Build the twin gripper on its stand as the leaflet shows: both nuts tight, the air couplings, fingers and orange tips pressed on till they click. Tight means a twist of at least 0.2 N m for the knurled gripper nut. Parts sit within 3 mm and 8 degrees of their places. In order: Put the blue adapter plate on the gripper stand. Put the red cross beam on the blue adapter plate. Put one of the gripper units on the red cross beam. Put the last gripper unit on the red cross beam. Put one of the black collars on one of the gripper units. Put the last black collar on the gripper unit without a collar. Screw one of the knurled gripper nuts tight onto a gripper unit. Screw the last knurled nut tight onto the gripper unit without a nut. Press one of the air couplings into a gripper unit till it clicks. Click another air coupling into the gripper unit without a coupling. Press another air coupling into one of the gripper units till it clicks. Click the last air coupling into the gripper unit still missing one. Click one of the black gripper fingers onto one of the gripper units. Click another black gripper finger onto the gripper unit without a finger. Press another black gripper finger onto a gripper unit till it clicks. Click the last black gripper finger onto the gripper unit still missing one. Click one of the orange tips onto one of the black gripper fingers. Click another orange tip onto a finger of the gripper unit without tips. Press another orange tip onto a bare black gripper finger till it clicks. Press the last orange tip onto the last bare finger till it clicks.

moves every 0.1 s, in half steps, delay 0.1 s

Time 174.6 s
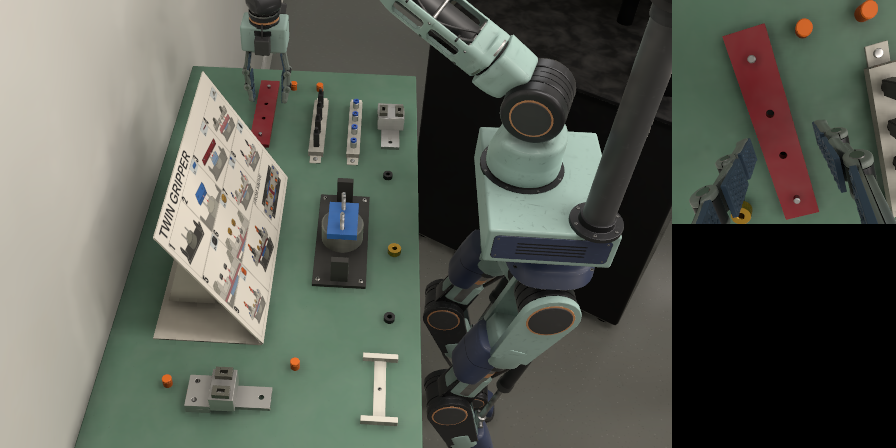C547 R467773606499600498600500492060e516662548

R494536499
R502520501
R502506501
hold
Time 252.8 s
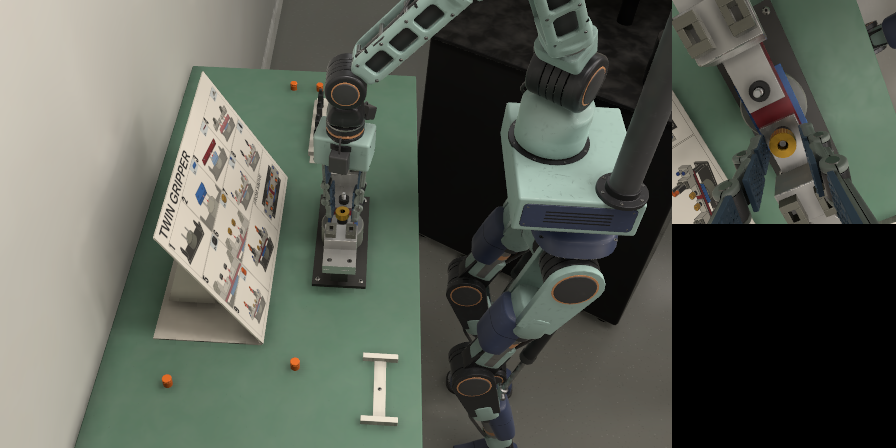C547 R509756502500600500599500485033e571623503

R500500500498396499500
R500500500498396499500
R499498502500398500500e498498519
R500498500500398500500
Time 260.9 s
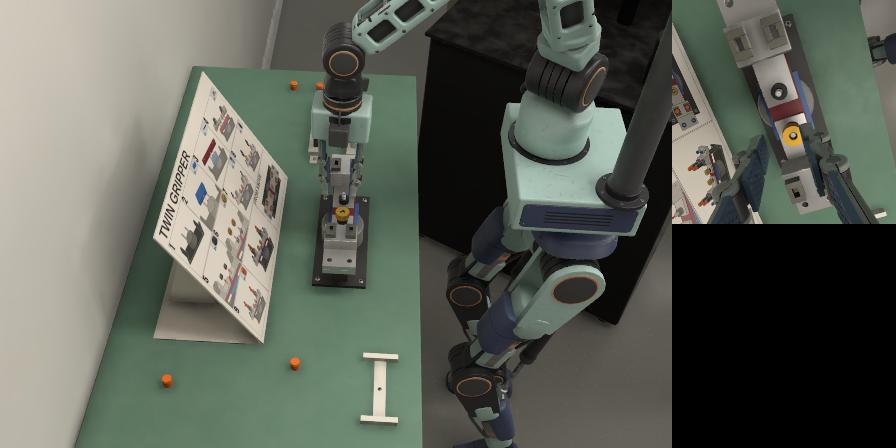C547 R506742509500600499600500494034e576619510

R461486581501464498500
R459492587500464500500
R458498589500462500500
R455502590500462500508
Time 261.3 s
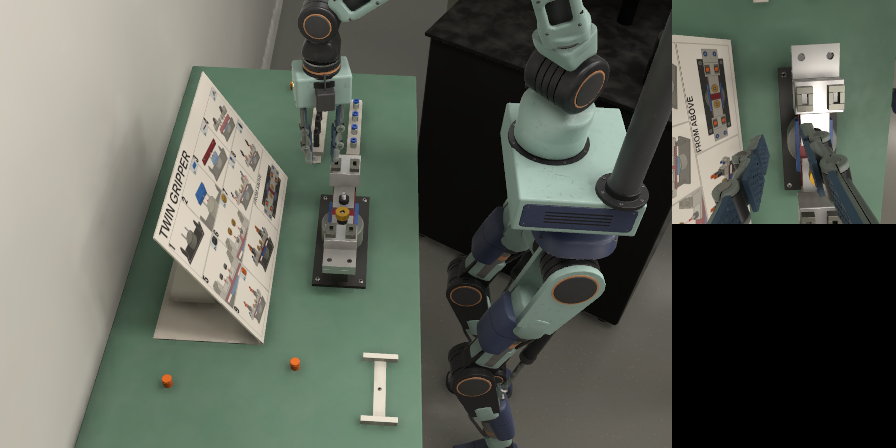C547 R497739527501600499598500522034e568621515

R453506591500462500500
R452510588502462501500
R451512585502462501500
R451514581499464502500
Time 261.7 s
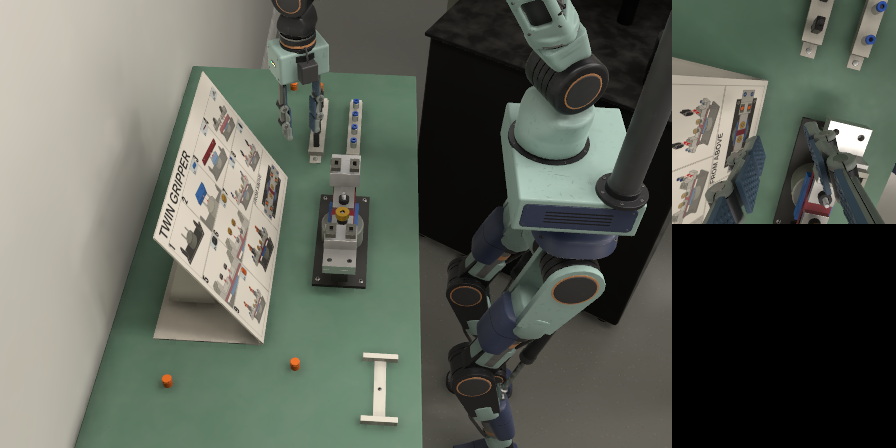C547 R486741547501600499587499549042e556627522

R450516578499464502500
R447520575501462503500
R444524567501462503500
R444526562501464503500
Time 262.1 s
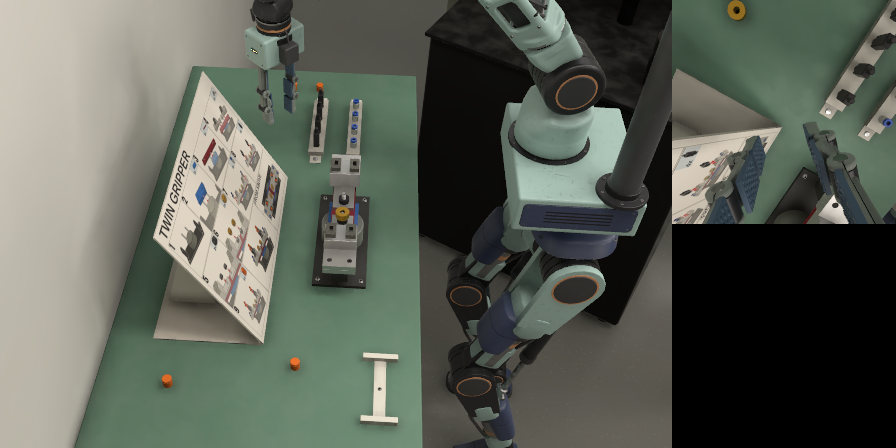C547 R474746563501600499570500572042e544635531

R441528559501464503500e449552536
R439530554501462503500
R438534547501462503500
R438538540501464503500
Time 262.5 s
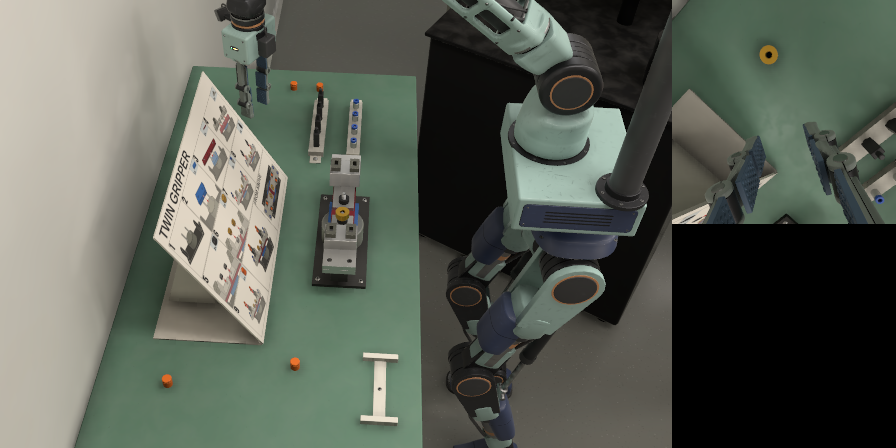C547 R461752575501600499546501589042e532648540

R440542537501464503500
R441544533501462503500
R452548524501464503500
R463550519501468503500
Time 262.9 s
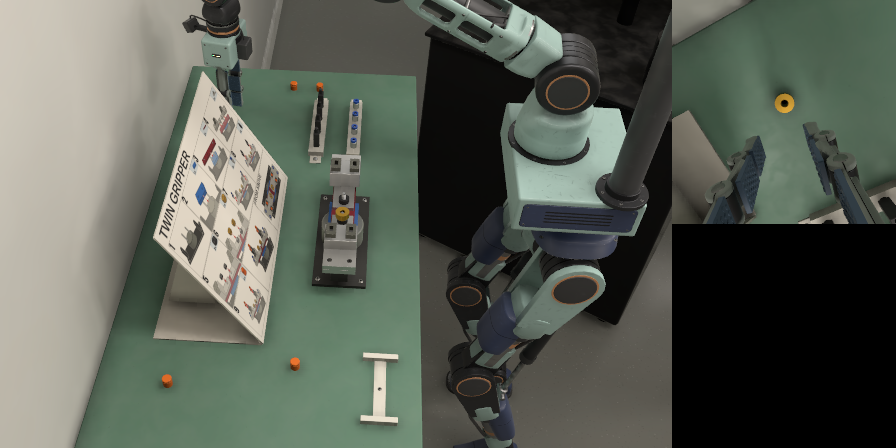C547 R448762582501600499519501598042e524665549

R480544511501476503500
R489536504499482502500
R496518500499490502500
hold
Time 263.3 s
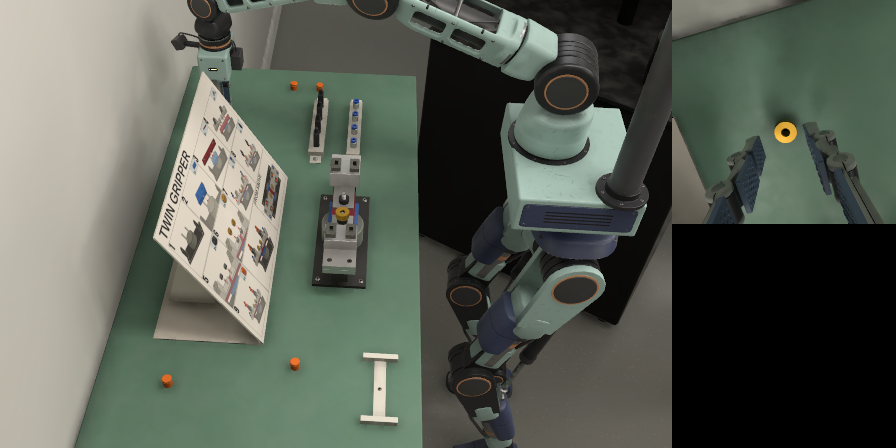C547 R445770584500600499505501600042e522672552

R500500500
hold
R500504500
R503520499
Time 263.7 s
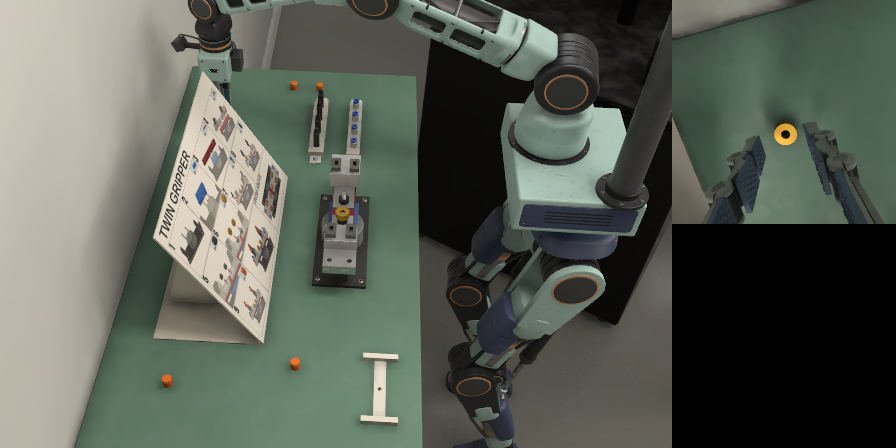C547 R445770584500600499505501600042e522672552

R504536500500502500500
R502540501
R502532501
R500516500
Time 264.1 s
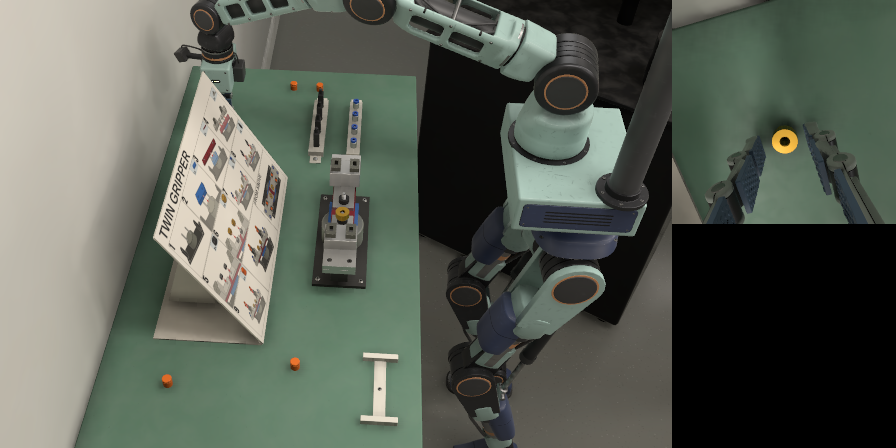C547 R446778584500600499506501600042e521675552

hold
R500500500
R500500500500502500473
hold
hold
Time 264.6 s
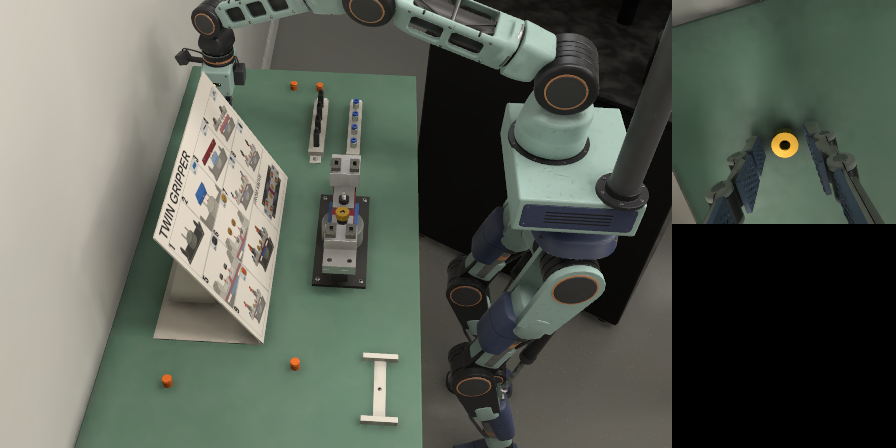C547 R446779584500600499507501600040e521675552

hold
hold
hold
hold
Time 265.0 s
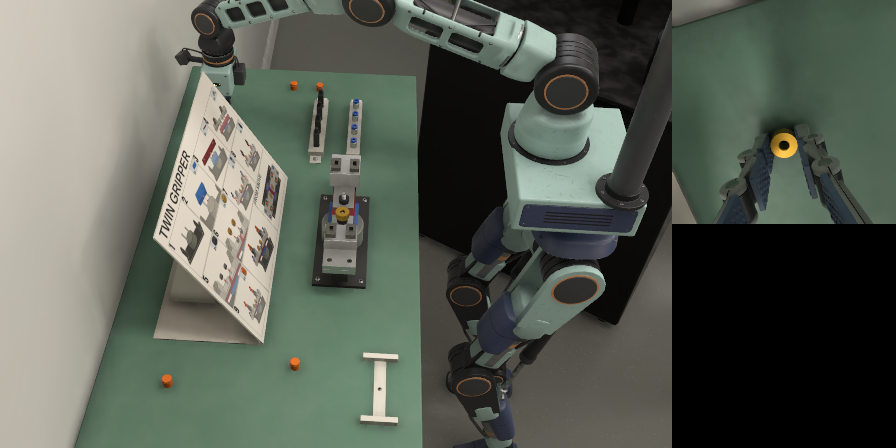C547 R446779584500600499507501600024e521675552

hold
R503474497500492500500
R510446493500484500500
R524426485502474501500
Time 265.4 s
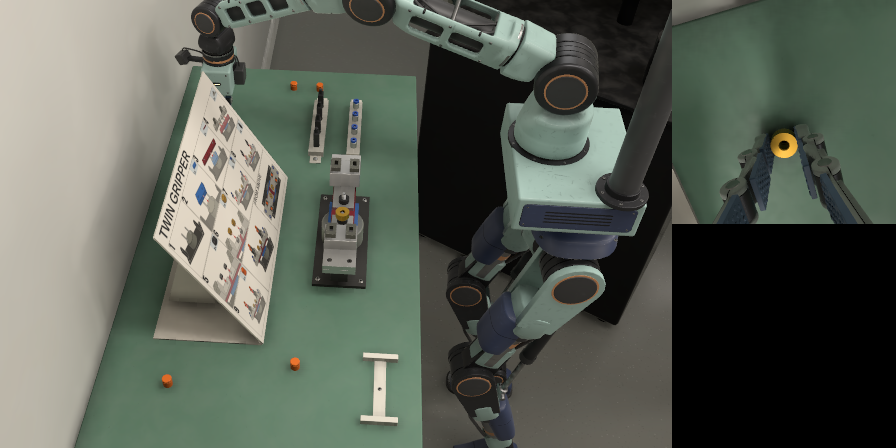C547 R446775583500600499503501600024e522670551

R538424473500466500500
R550430461501464498500
R557440455501462498500
R560446450499462497500
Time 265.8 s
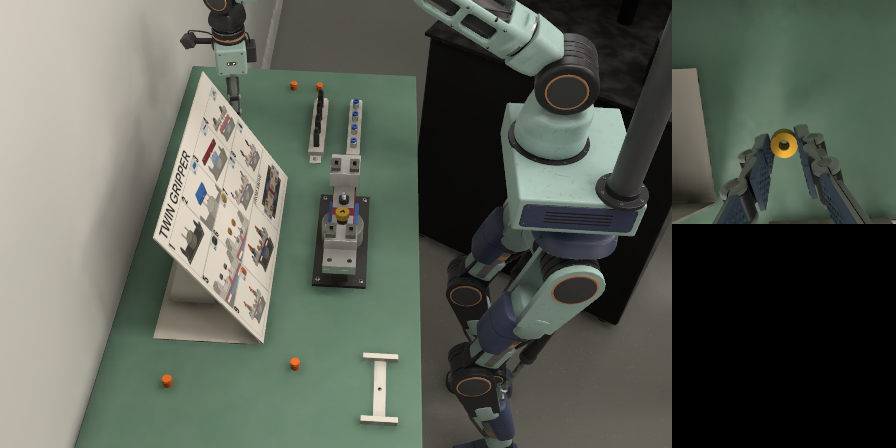C547 R456759577499600500478500597024e532650546

R561452446499462497500
R562456440499462497500e554436467
R563460438501464498500
R563462434502462496500
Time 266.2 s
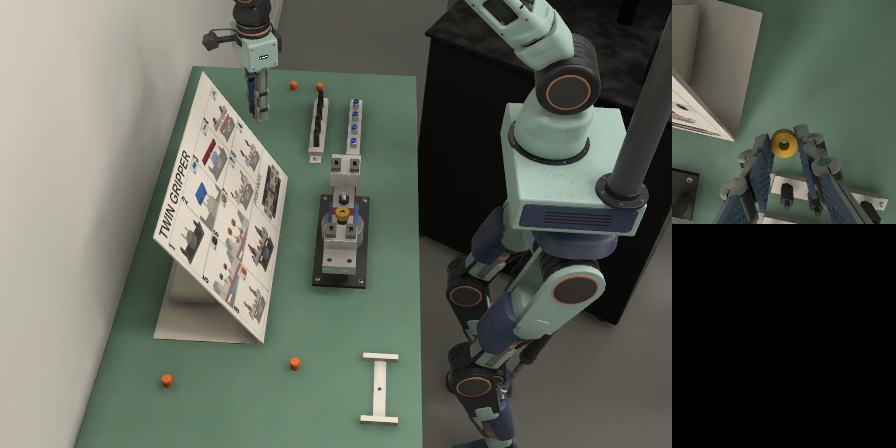C547 R469749565499600500451500587024e545635539

R562466431499462497500
R561472427499462497500
R560476426499462497500
R559482423499462497500
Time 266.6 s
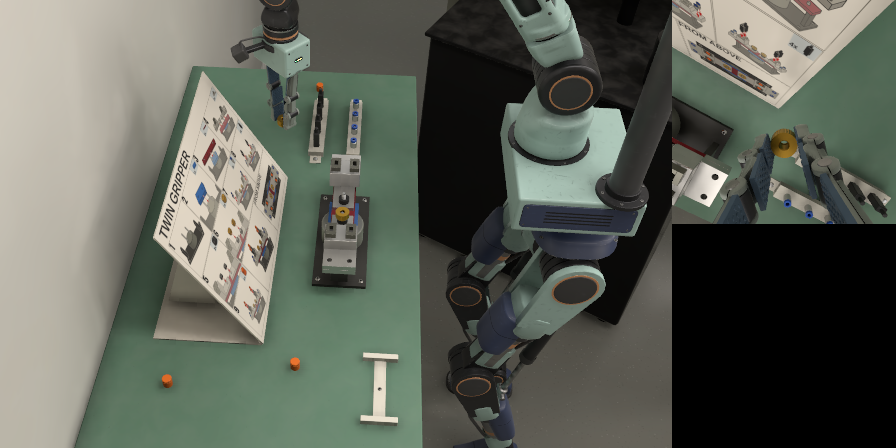C547 R483742549499600500428499569024e559625534

R559488421499464497500
R559494423501464498500
R556500424501462498500
R555510426499462497500
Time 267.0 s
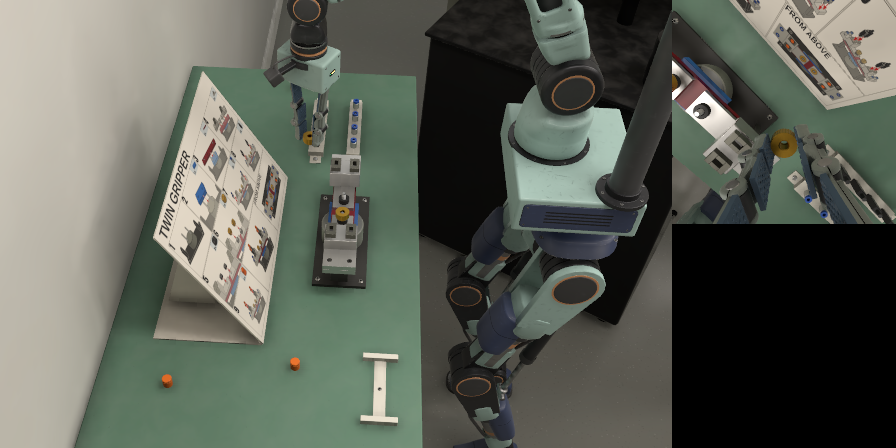C547 R496740532500600501411499545024e570619530

R553520430498464499500
R547530440498464499500
R537536451499466497500
R522536470499474497500
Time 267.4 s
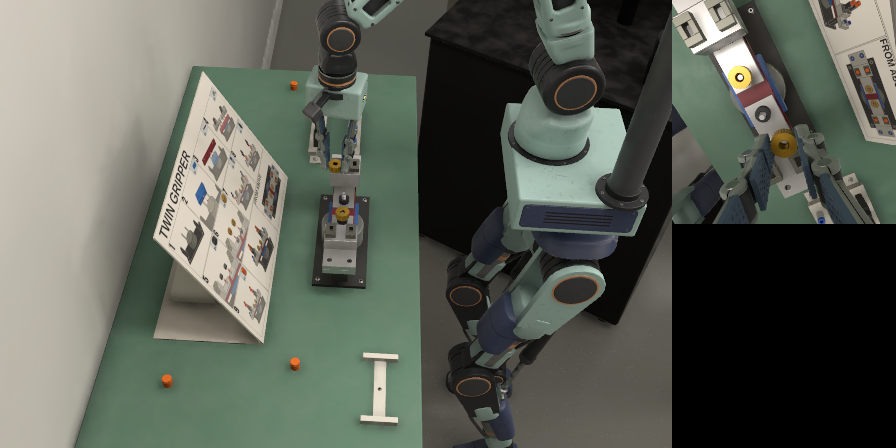C547 R507745518500600500402500519024e573618528

R511532485498482499500
R504518495499490502500
R501506498
R499500497500500500500
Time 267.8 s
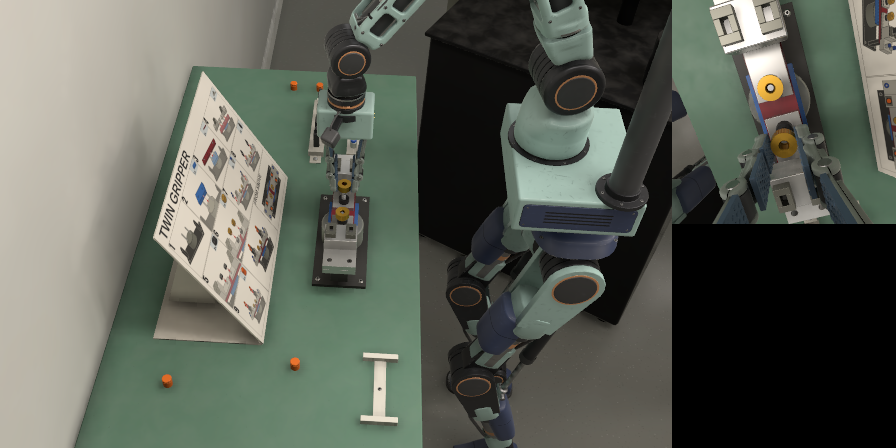C547 R510751515500600500400500507024e571619527

hold
hold
R499502502
R499506502
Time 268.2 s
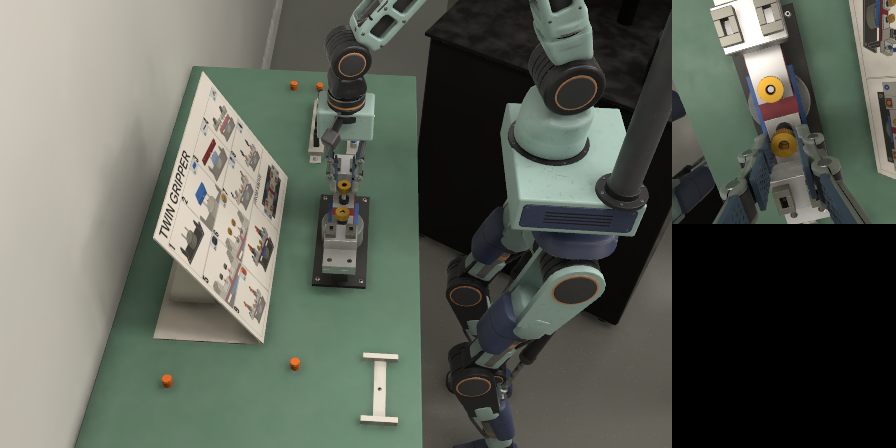C547 R510751515501600500400501507024e570619527

R499508502
R500506500
R500506500
R500510500
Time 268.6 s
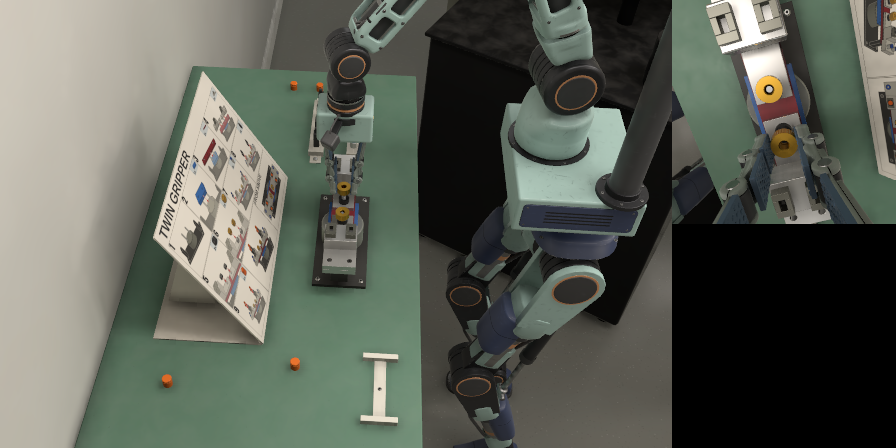C547 R510752515501600500400501507024e569619527

R500510500
R500506500
hold
hold
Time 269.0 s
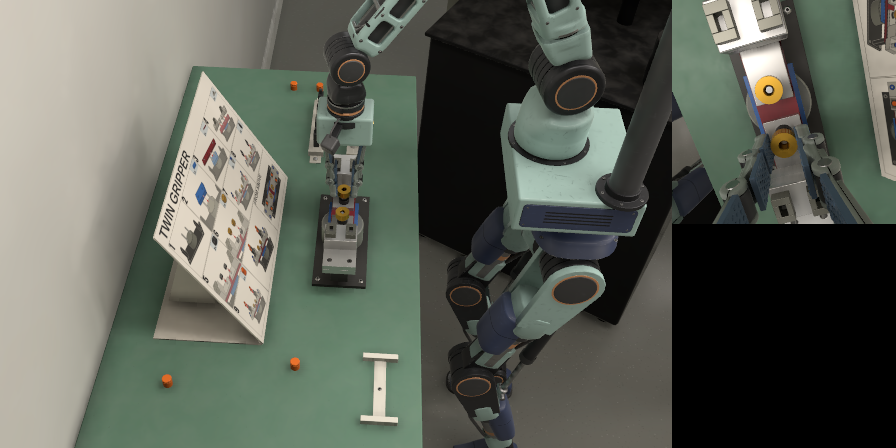C547 R510754515501600500400501507024e568620527

R500500500
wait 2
R500502500
R500504500500508500500
R500504500500546500500
